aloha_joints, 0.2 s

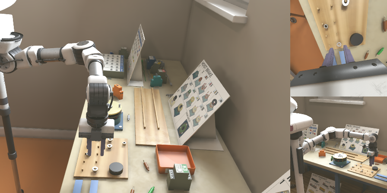R joints 9 104 96 76 75 88 5, 654 -441 90, 0 0 -100, 100 2 0, 31. Torso joints 607. Base. Camera 692 -1167 684, 13 88 -45, 99 -9 11
[0.149, 1.812, 1.677, 1.329, 1.306, 1.528, 0.092, 0.28, 0.607, 0.000, 0.000, 0.000]

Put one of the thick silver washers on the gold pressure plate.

[0.171, 1.767, 1.711, 1.319, 1.340, 1.486, 0.077, 0.28, 0.607, 0.000, 0.000, 0.000]
